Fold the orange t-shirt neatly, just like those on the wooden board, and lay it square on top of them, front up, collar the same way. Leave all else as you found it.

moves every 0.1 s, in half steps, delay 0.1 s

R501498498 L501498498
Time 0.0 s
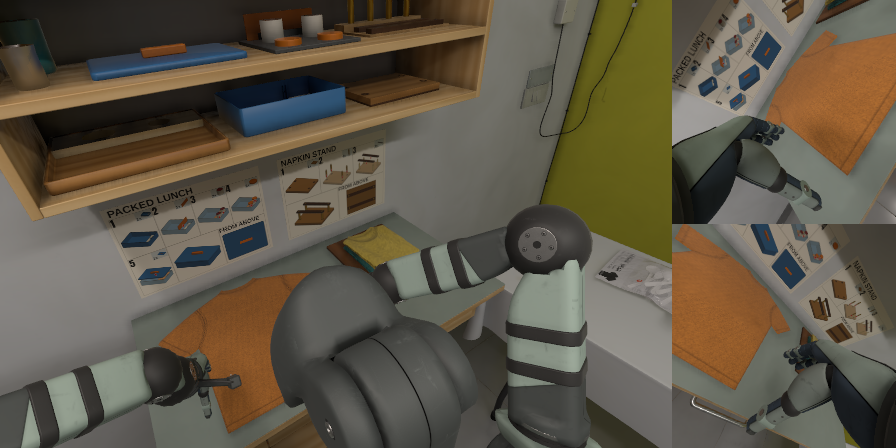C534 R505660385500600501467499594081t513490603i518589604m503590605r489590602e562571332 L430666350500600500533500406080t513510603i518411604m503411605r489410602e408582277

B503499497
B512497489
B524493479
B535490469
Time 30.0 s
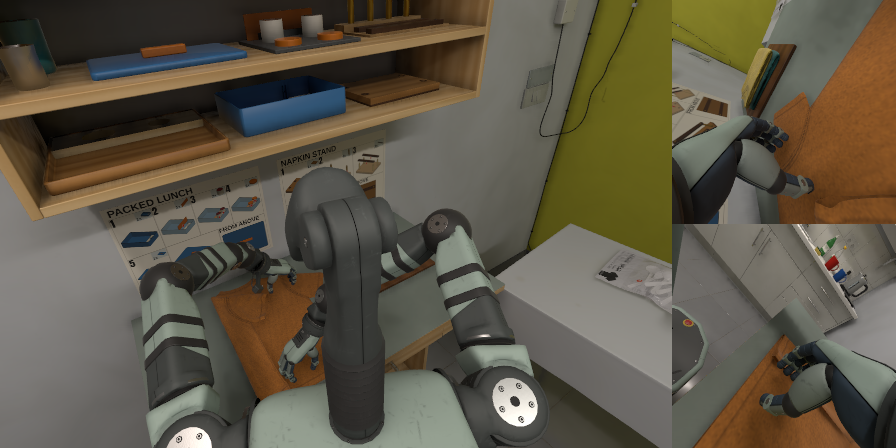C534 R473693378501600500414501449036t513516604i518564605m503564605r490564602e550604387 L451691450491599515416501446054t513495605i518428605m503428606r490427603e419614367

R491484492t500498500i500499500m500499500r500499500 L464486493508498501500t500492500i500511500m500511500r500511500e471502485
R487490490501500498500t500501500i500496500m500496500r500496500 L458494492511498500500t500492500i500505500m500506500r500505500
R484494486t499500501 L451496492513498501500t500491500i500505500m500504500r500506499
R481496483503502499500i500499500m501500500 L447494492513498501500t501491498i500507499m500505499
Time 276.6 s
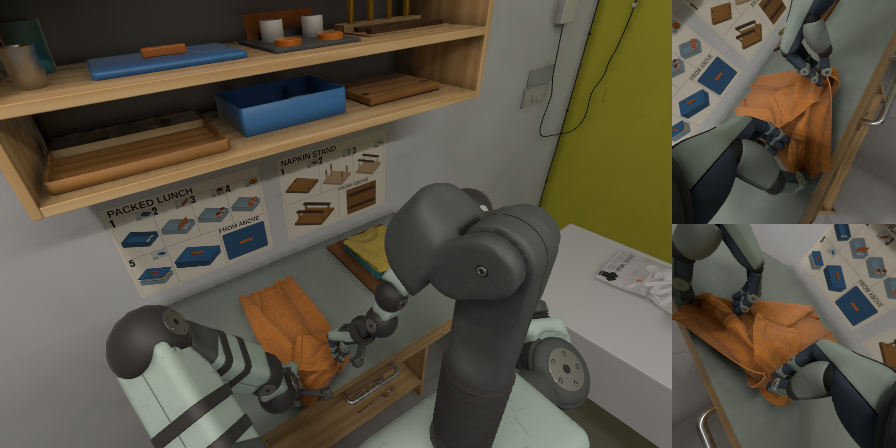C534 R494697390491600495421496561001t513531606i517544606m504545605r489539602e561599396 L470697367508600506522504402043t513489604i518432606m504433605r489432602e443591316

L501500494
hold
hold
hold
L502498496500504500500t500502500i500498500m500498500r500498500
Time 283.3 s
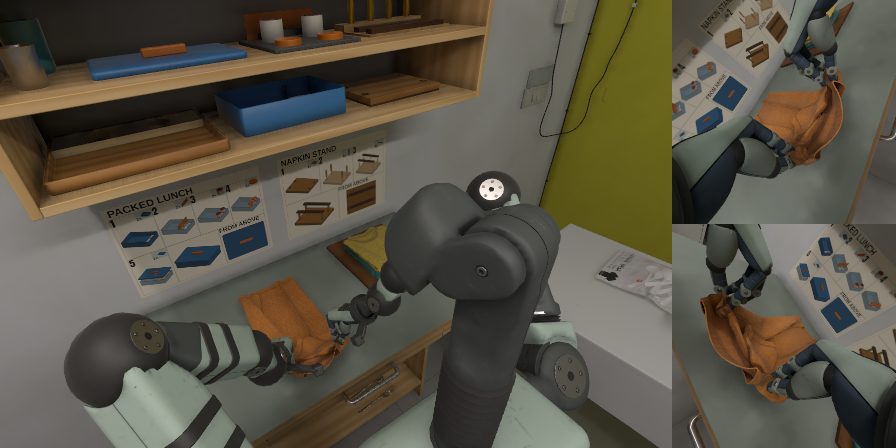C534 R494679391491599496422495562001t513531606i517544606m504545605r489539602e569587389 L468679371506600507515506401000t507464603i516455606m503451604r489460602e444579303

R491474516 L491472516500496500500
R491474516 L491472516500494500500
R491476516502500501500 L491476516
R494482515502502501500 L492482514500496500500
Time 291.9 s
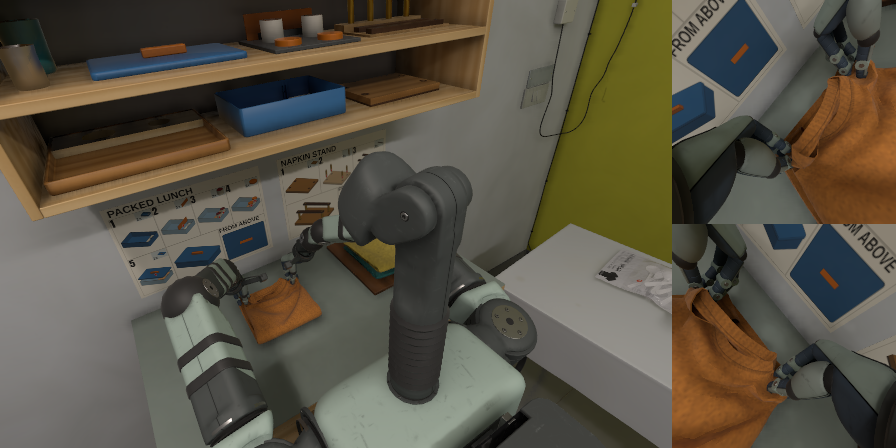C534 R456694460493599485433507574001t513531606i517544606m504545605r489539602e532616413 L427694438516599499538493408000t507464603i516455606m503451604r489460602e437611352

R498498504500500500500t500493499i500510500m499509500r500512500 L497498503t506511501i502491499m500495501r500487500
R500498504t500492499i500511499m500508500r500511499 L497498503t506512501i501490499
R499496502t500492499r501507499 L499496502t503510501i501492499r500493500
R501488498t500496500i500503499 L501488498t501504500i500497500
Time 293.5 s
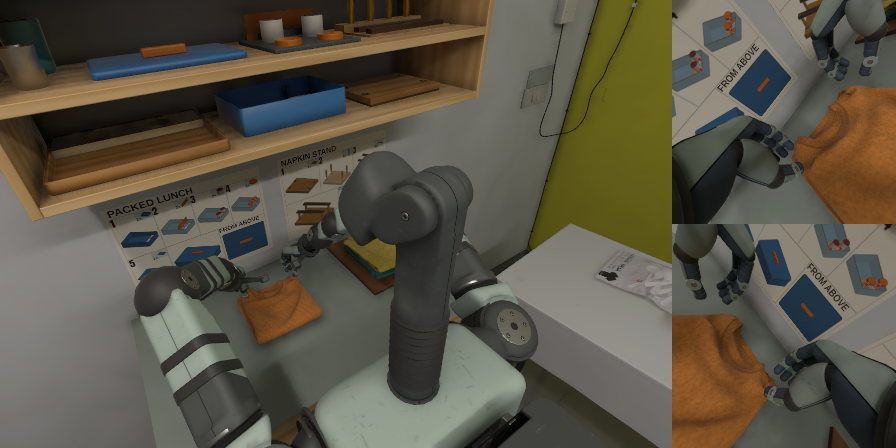C534 R459681455484599500429488569018t513524604i518554605m503555605r489555602e543603414 L429681434507599515532512406018t513476604i518445605m503446605r489445602e435597343

L502500496
R501498498
hold
hold
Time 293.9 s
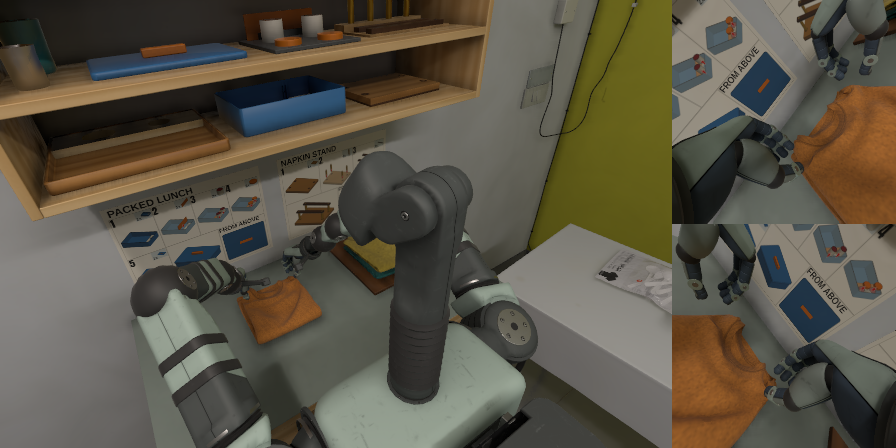C534 R460681454483599502428487569018t513524604i518554605m503555605r489555602e544603414 L430681433506599516532513406018t513476604i518445605m503446605r489445602e435597343

hold
Rt500499500i500501500r500501500 L501498498502502501500t500501500i500499500m500498500r500499500
R507498494500496500500t500496500i500504500m500504500r500504500 L500498500501504503500t500505500i500495500m500495500r500495500
R513498490501490498500t500492500i500508500m500507500r500508500 L500500500498508504500t499508500i500492500m500492500r500492500
R518498488503486499500t500491500i500509500m500509500r500508500 L504498502498514504500t500508500i500492500m500492500r500492500e493512501
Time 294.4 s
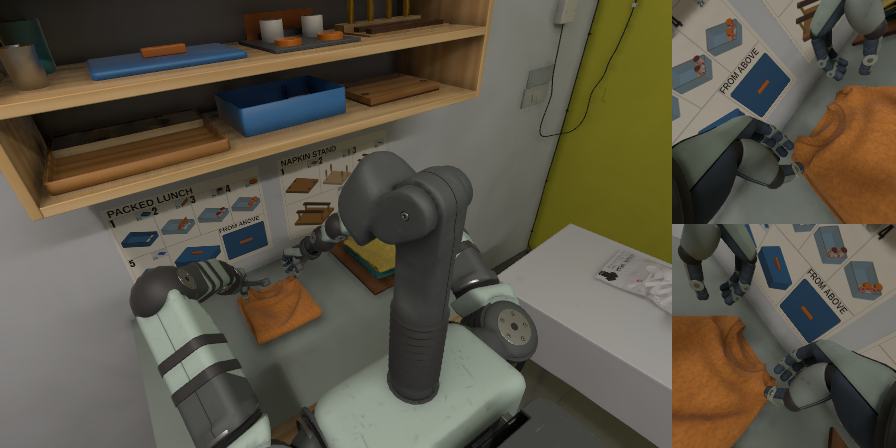C534 R460681453483599501427487568020t513523604i518555605m503556605r489556602e545602414 L430681433505599516530514406020t513477604i518444605m503444605r489444602e435597343

R524498484503482499500m500506500 L505498502499518506500
R529498480501476498500i500503500 L505498504500520509500
R532498477501472498500 L508498506500524511500
R532498477503470499500 L512498507497526512500
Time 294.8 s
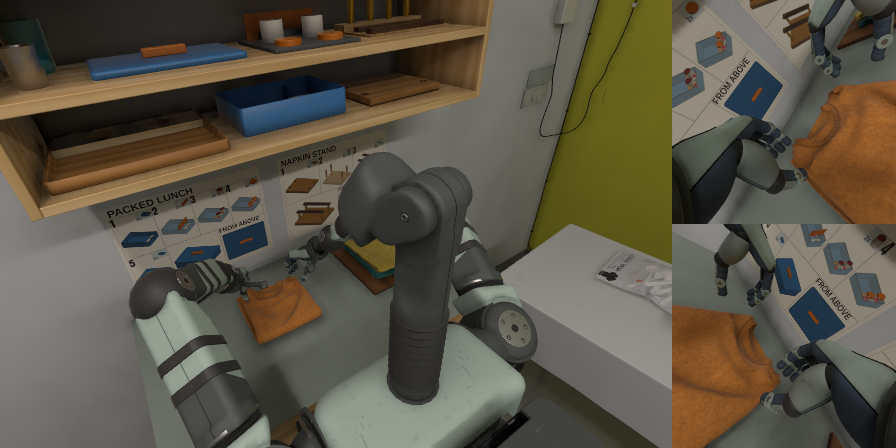C534 R465681450484599500418487556037t513515604i518564605m503564605r489564602e551601415 L430681434502599515517514403035t513485604i518437605m503436605r489436602e434598343

R529498478503470499500 L513498510497528512500
R526498476501472498500 L514498513500528511500
R523498477501472498500 L516498514500526511500
R519498478503470499500 L519498512498526510500
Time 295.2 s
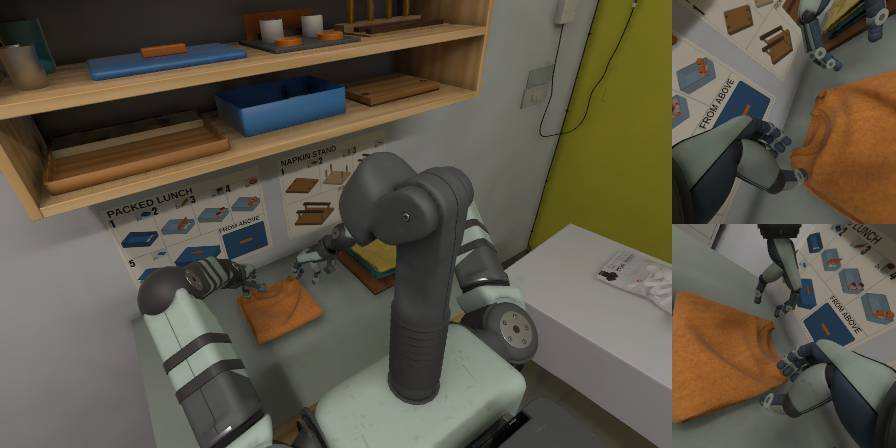C534 R472681446486599499408487536037t513514604i518564605m503564605r489564602e558600416 L433681437496599514495513401036t513485604i518436605m503436605r489436602e436599345

R517498477503470497500 L519498512498526510500
R517500477502472496500 L520498515499526513500
R513502475501470498500 L523500517499526513500
R511502474503470499500 L529500519498526510500
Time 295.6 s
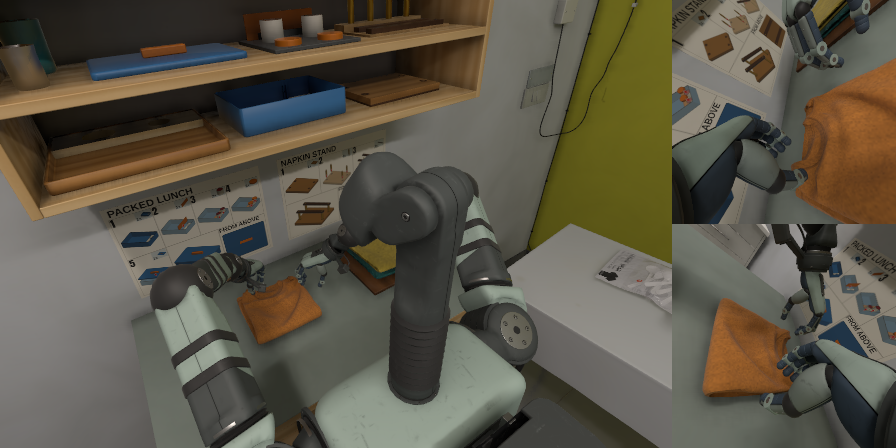C534 R476681441488599498402489514037t513514604i518564605m503564605r489564602e562599416 L437681440490599513474511404036t513485604i518436605m503436605r489436602e439601348

R512504477503472497500 L535500524498528510500
R510504478503472499500 L538502528499528513500
R507504479501470498500 L541502531499528513500
R505506483502470496500 L542504529498526510500
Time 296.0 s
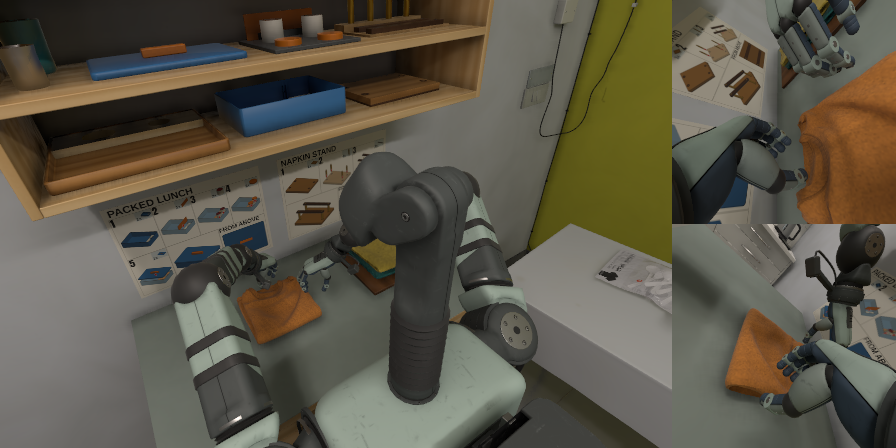C534 R478682436490599497401490491037t513514604i518564605m503564605r489564602e562599416 L444681446485598515454506412036t513485604i518436605m503436605r489436602e444605354

R502506486503472497500 L541504527498526510500
R499506488503476499500 L538504523500526511500
R497506492501482498500 L534506522500524511500
R496508494501484498500 L530510517499518508500
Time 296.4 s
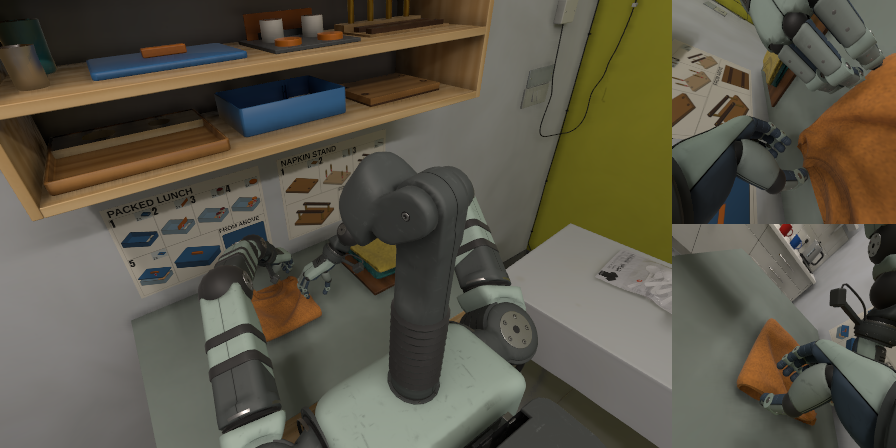C534 R478684433492600497405492470037t513514604i518564605m503564605r489564602e559600416 L453683453480597517436500423036t513485604i518436605m503436605r489436602e451612360

R494508493500484500500 L527512514500512504500
R494508493502488501500 L520512509501510503500
R494506493503490499500 L515510506500508504500
R496504494501492498500 L512508503
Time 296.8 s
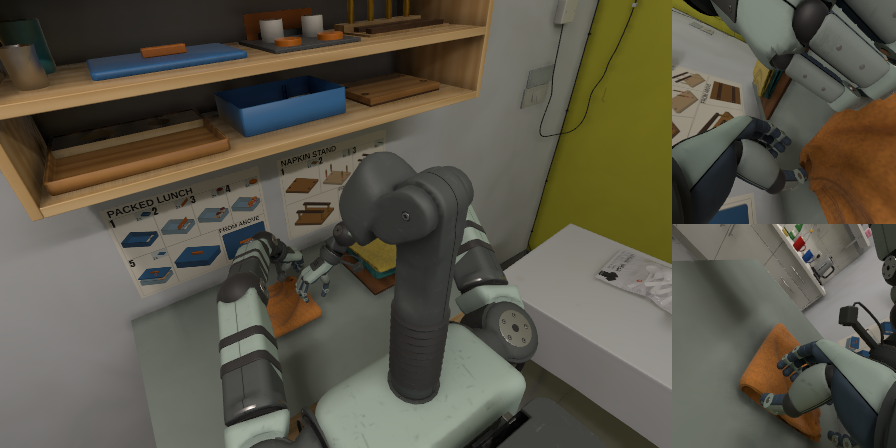C534 R477686432493600497409492460037t513514604i518564605m503564605r489564602e556602417 L458685457478596518428496431036t513485604i518436605m503436605r489436602e455619363

R498502495500494500500 L509506500500504500500
hold
hold
hold
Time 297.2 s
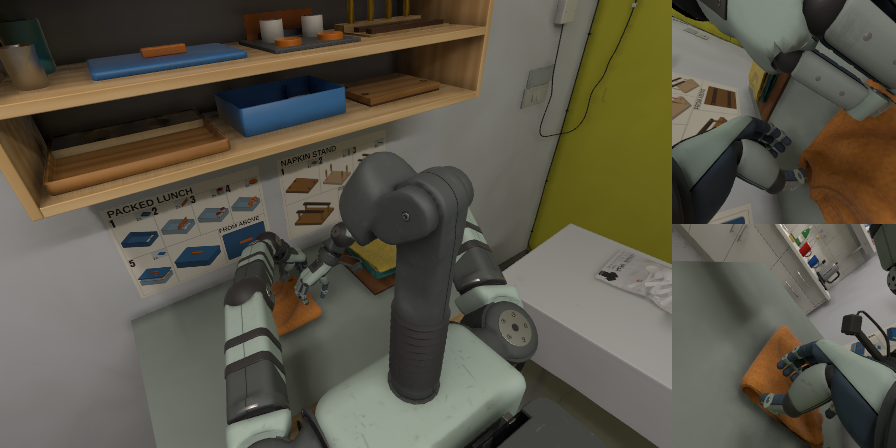C534 R477687432494600497411493455037t513514604i518564605m503564605r489564602e554603417 L460687458477596519426495433036t513485604i518436605m503436605r489436602e457623364

hold
hold
L499498493
hold
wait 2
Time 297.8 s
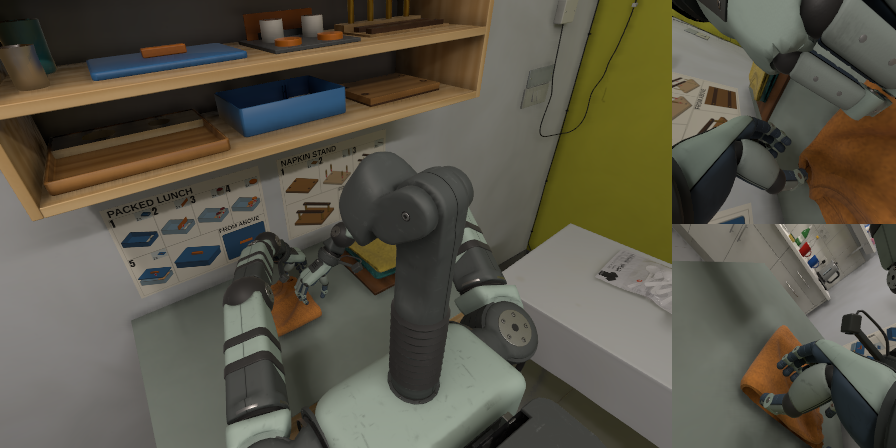C534 R477687432494600497411493455037t513514604i518564605m503564605r489564602e554603417 L460687458477595519426495433036t513485604i518436605m503436605r489436602e456622364

R501502498 L502502495
R500508500 L502506495
R499514502 L503512493499498502500
R499516502 L503514493
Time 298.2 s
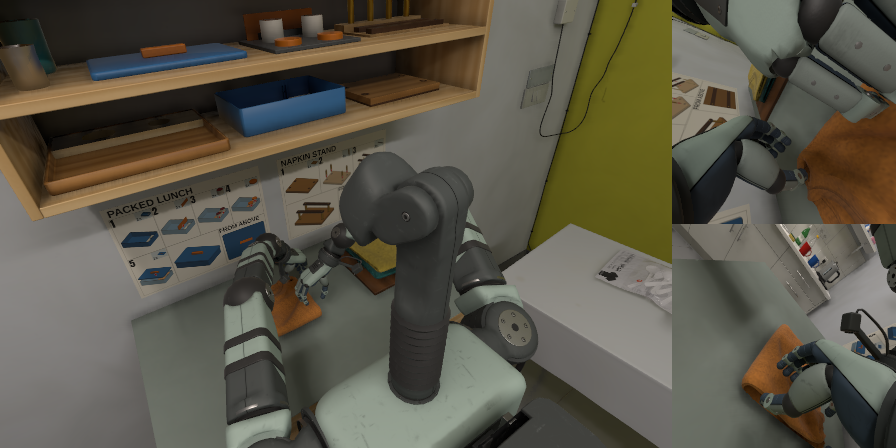C534 R477688432494600497411493455037t513514604i518564605m503564605r489564602e554604417 L460688458477595519426495433036t513485604i518436605m503436605r489436602e457623364

R502520501499500502500 L502518495
R502524501 L501522494
R500526500 L501522494
R499524497 L501522494
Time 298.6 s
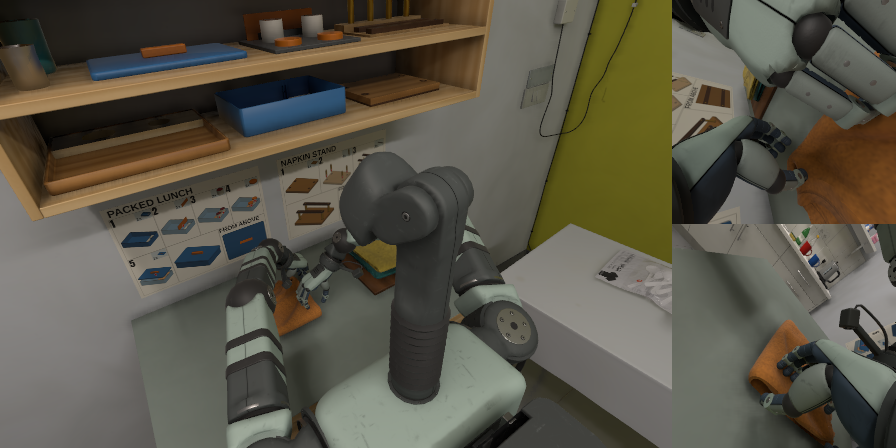C534 R477693433493600496411492455037t513514604i518564605m503564605r489564602e553607418 L461693458476595518426495432036t513485604i518436605m503436605r489436602e457624365

R500522496 L500520496
R500518496 L500516496
R501514498 L500512496
R501510498 L500508496
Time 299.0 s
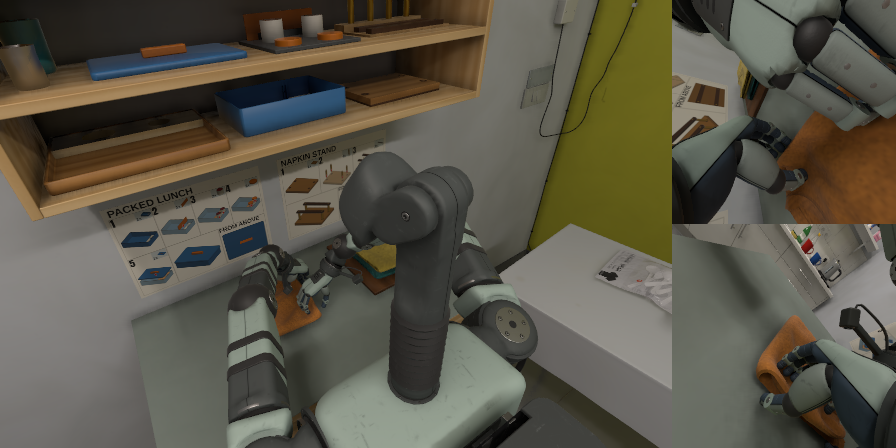C534 R477698433493600496411492455037t513514604i518564605m503564605r489564602e552610419 L461697458476595518427495432036t513485604i518436605m503436605r489436602e457628365

hold
R501504498500500500500
Lt500501501
hold
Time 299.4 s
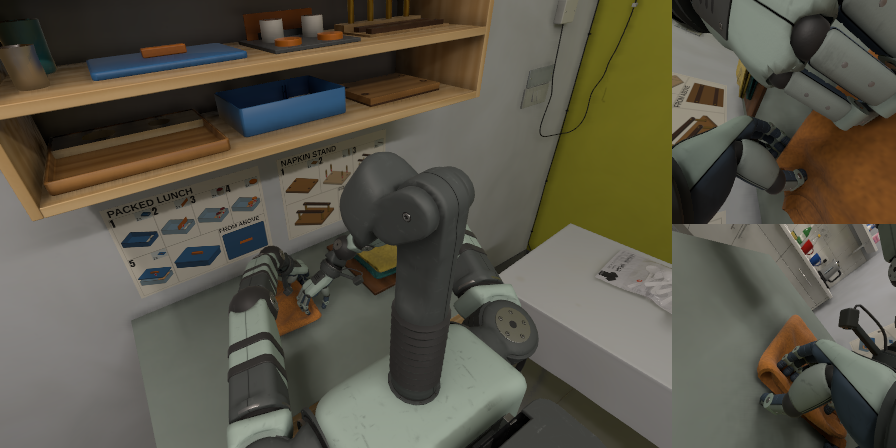C534 R477698433492600496411491455037t513514604i518564605m503564605r489564602e552611419 L461698457476595518426494432036t512485604i518436605m503436605r489436602e457629365

Rt500503500i500499500m500499500r500499500 Lt500498500i500501500m500502500r500502500
R499504497496502505500t500506500i500495500m500496500r500495500 L498502495t500495500i500504500m500505500r500505500
R497506497493502510500 L497504492t500495500
Rt500505500i500496500m500496500r500495500 L497504492t501495500i500504500m500505500r500505500
R497504497499500502500t500504500i500496500m500496501r500495500 L496502494t501495500i500504500m500505500r500505500
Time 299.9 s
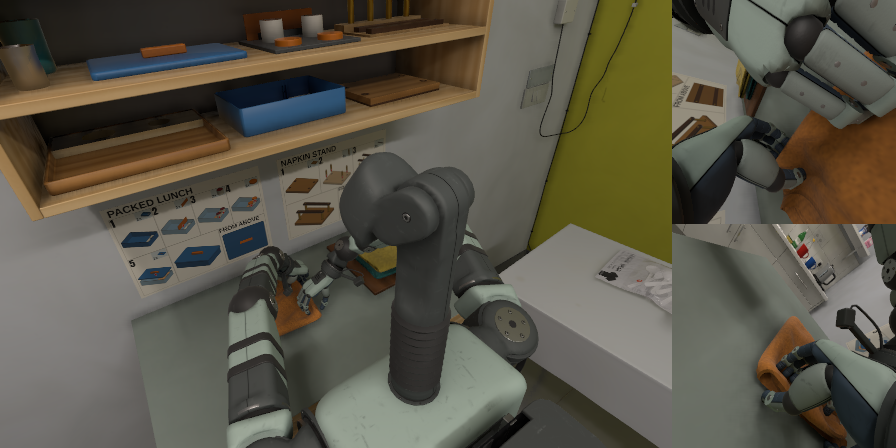C534 R476699433488599494411486456030t513519604i518561605m503561605r489561602e553613420 L460698457476595518427494432030t512483604i518439605m503440605r489440602e457629365

R495504496t500504500i500496500 L494502493t501495500i500504500m500505500r500505500
R495504496t500504500i500496500m500496500r500495500 L494502493t501495500i500504500m500505500r500505500
R497504497t500504500i500496500m500495500r500495500 L494502493t501495500i500504500m500505500r500506500
R497504497t500504500i500496500 L494504493t501495500i500504500m500505500r500506500
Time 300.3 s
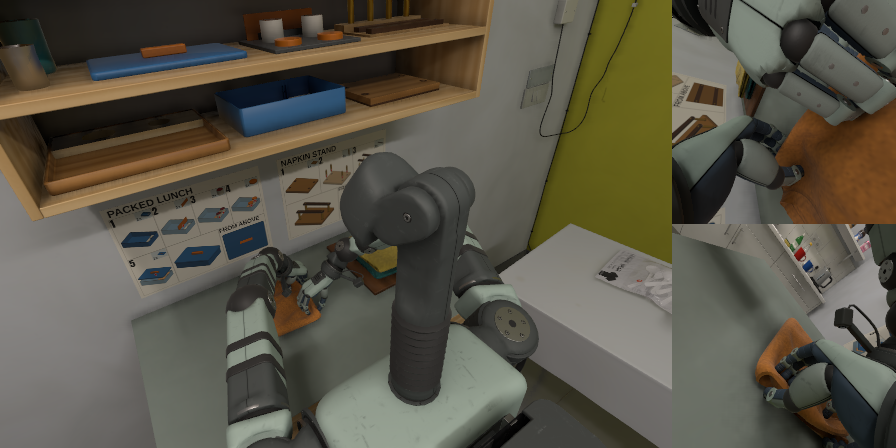C534 R476699432486599493412484456022t513523605i518557605m503557605r489556602e553614421 L460698456476595518427494432021t511479605i518444605m503445605r489445602e456628365

R497504497t500504500i500496500m500496500r500495500 L494504493t501495500i500504500m500505500r500506500
R497506497t500505500i500495500m500496500r500495500 L494504493t501495500i500505500m500505500r501506500
R495506496t500505500i500495500m500496500r500495500 L494504493t501495500i500505500m500505500r501506500
R495506496t500506500i500495500m500496501r500495500 Lt501494500i500505500m500506500r500506500
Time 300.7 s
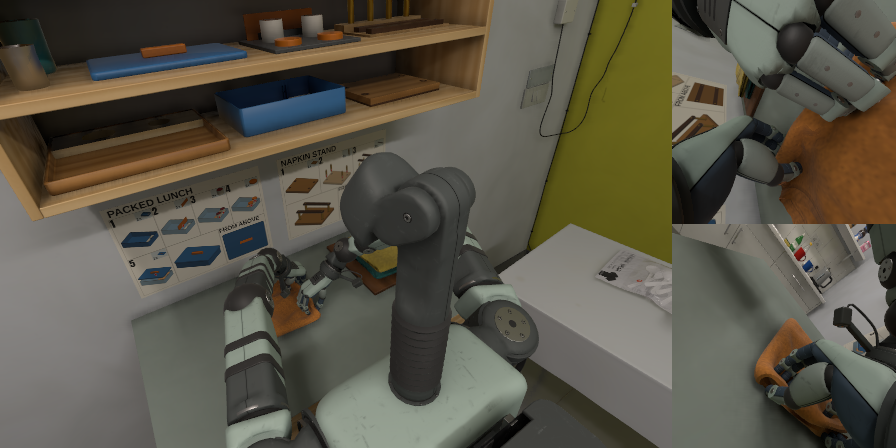C534 R475698432486599493412484456014t513526605i518553605m503553605r489550602e553614420 L459698456476595518426494432012t511475605i518448605m503451606r489452603e456627365

R498506495t500507500i500494500m500496501r500495500 L494504493t501494500i500506500m500506500r500506500
R498506495t500507500i500494500m500496501r500495500 L494504493t501493500i500506500m500507499r500506499
R499506497t500507499i500494500m500495500r500495500 L493502495t501498499i500507499m500508498
R501504498t500509499i500493499m500494500r500495500 L495500496i500509498m500508498
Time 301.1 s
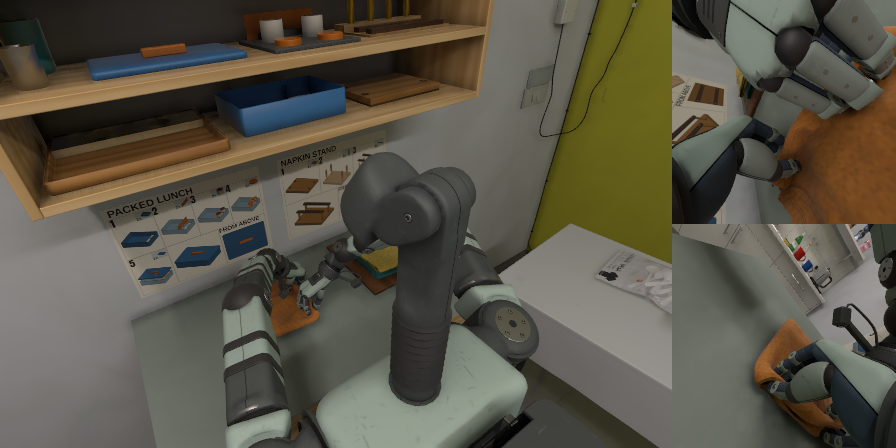C534 R474698431486599493412484456006t512530606i518548606m503549606r489544602e552614420 L459698455476595519426495433006t511472606i518451606m503454607r489459603e455626364

Rt500507499i500492498m500494499r500495500 L495500496i499509498r500502500
Rt501505498m500499499
Rt501514496i499492498m500496498 Lt502494499i499504499m501503499
Rt502522492i498489496m501494497 Lt502486497i499506498m501505498
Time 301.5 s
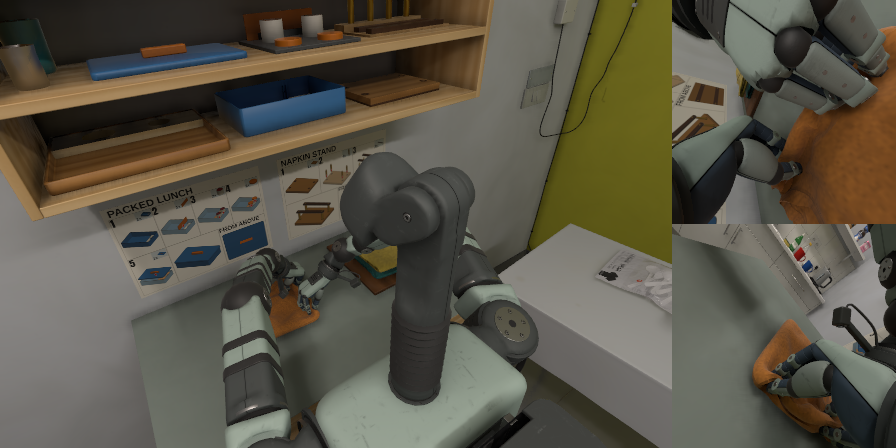C534 R473698431486599493412484456003t512531606i519545606m503546606r489540603e552613420 L458698455476595518426495433005t511475605i518456606m503459607r489461602e455625364

Rt503528489i498486494m501492497 Lt503479493i499510496m501507496
Lt504474490i499513494m501509495
Li499513494
Rm500492496
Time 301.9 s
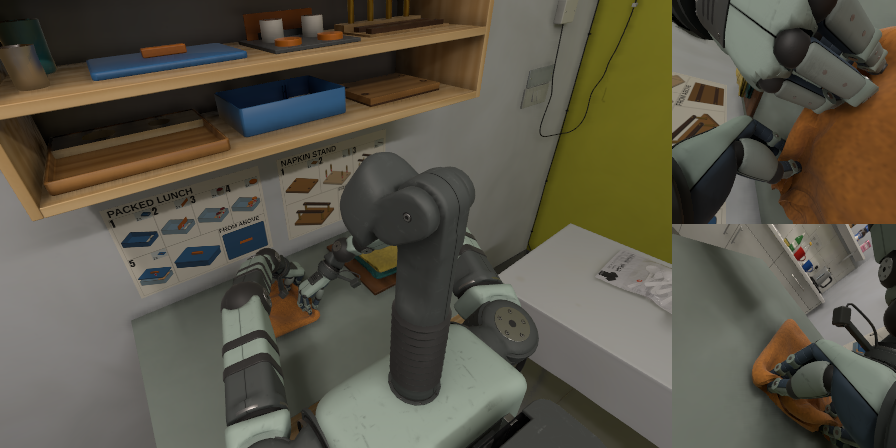C534 R474698432486599493412485456001t513532606i521543606m504546606r489540603e552613420 L458698455476595518426495433002t511473605i519457606m502459607r489461603e455625364

Lt503474490
hold
R502504496t502528489m500491496
R502500496 L500498496
R503496497 L500492496
R503490497 L499486497
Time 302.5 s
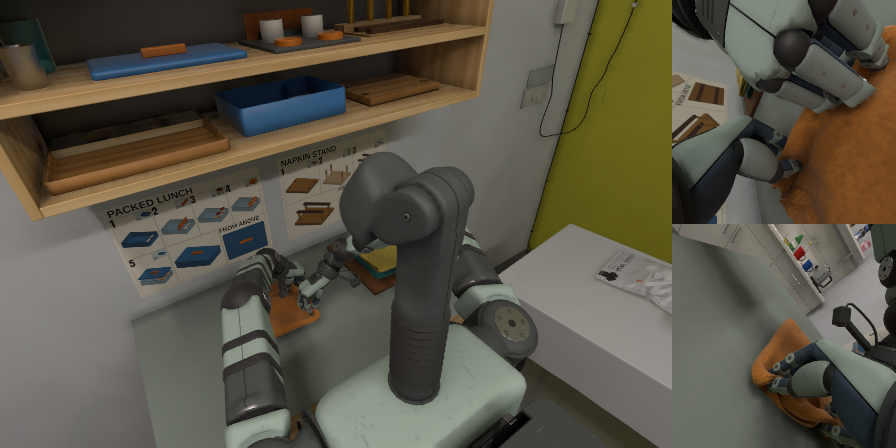C534 R473698432486599493411485456000t513533606i523543606m503546606r489539603e552613420 L458698455476595518426494433001t512473605i523459605m501459607r489461603e455625364

R503484497e508498501 L501482498
R503480497i493487495 L503478497
R503478497 L503478497
R503478499i495485494 L502478496
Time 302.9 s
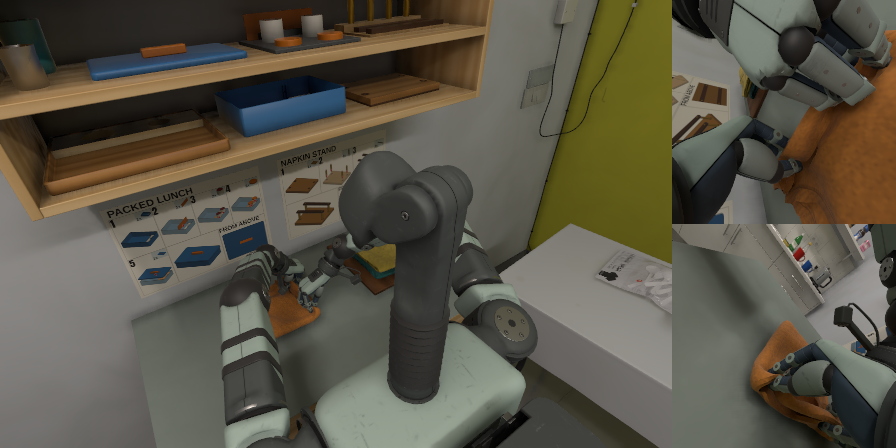C534 R474695432487599493411485456000t512535605i521544606m503545606r489539603e554612420 L458694455476595518426494432001t512473605i523459605m501459607r489462603e455622364

R501480498 L502480496
R501484498 L501484498
R501488498 L501490498
hold
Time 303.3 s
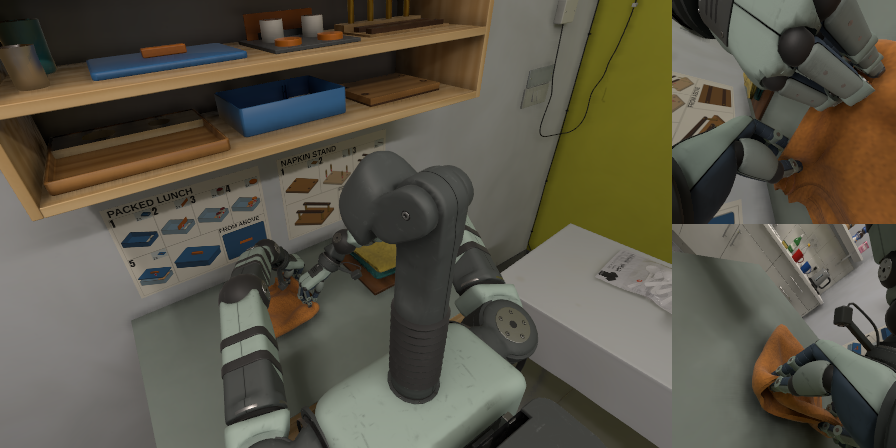C534 R475691432487599493411485456000t510535605i517545606m502545606r489539603e555609419 L459691455476595518426494433001t512473605i523459605m501459607r489462603e455620363

hold
L500498496
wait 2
R499502497 L500502496
R499506497 L498506495
R497510497 L498512495
